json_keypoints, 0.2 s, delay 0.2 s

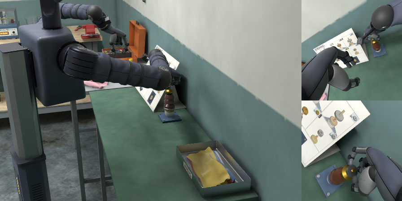R 633 75 165, 1 1 -100, 98 21 1, 7, tips 3 31 107, 30 62 107, 6 44 75, -10 40 67, -21 39 60. L 422 198 363, 0 -5 -100, -100 0 0, 33, tips 16 -22 125, 24 -71 126, 6 -71 126, -10 -40 66, -22 -39 59. Base. Camera -378 -1454 843, 47 80 -37, 86 -51 -2
{"right": {"points": [631.9, 74.1, 284.9, 619.8, 72.1, 164.8, 646.0, 77.7, 165.1], "thumb": [3.2, 31.3, 106.5], "index": [29.8, 62.2, 107.5], "middle": [6.1, 44.1, 75.2], "ring": [-9.5, 40.4, 67.0], "little": [-20.8, 39.4, 60.0]}, "left": {"points": [422.8, 204.3, 483.2, 395.5, 198.3, 363.4, 449.0, 198.6, 363.2], "thumb": [15.5, -22.4, 124.6], "index": [23.5, -70.7, 125.6], "middle": [6.3, -70.8, 125.5], "ring": [-9.8, -40.0, 65.9], "little": [-21.6, -39.0, 59.4]}, "base": [0.0, 0.0, 0.000]}

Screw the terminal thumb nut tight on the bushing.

{"right": {"points": [632.1, 74.0, 284.8, 623.2, 72.6, 164.7, 642.8, 76.8, 164.9], "thumb": [13.1, 32.2, 104.9], "index": [21.9, 61.0, 105.8], "middle": [6.1, 44.1, 74.4], "ring": [-9.6, 40.5, 66.2], "little": [-20.6, 39.3, 60.0]}, "left": {"points": [422.9, 204.2, 483.1, 395.6, 198.3, 363.4, 449.1, 198.5, 363.1], "thumb": [15.4, -22.1, 124.6], "index": [23.9, -71.2, 125.6], "ring": [-9.9, -40.5, 65.7], "little": [-21.2, -39.2, 59.1]}}
